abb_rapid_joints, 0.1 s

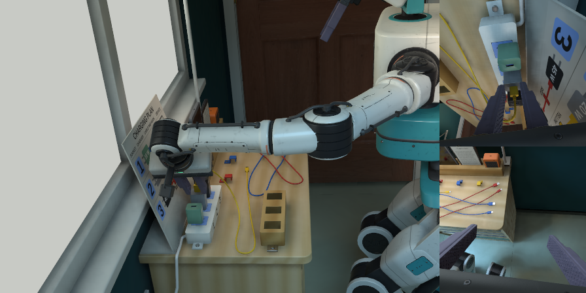R joints 116 81 -64 137 -65 95 -125, 327 -250 278, 46 23 -85, 19 -97 -16, 128. L joints 92 68 -93 60 128 -87 95, 512 431 97, 13 -59 -80, 97 23 -2, 27. Torso joints 237. Camera 35 1361 709, 36 -82 -44, -93 -35 -10
T_ROB_R: MoveAbsJ [116.4,80.9,-63.6,136.9,-64.9,95.0,-124.9], vmax, fine, tool0;
T_ROB_R: g_MoveTo 128.0;
T_ROB_L: MoveAbsJ [92.3,67.8,-93.3,59.7,128.4,-87.1,94.6], vmax, fine, tool0;
T_ROB_L: g_MoveTo 26.6;
Set_torso [237.2];

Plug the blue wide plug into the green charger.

T_ROB_R: MoveAbsJ [116.5,81.0,-63.5,137.0,-64.8,94.9,-124.9], vmax, fine, tool0;
T_ROB_L: MoveAbsJ [94.6,69.9,-92.3,60.8,127.4,-90.2,95.7], vmax, fine, tool0;
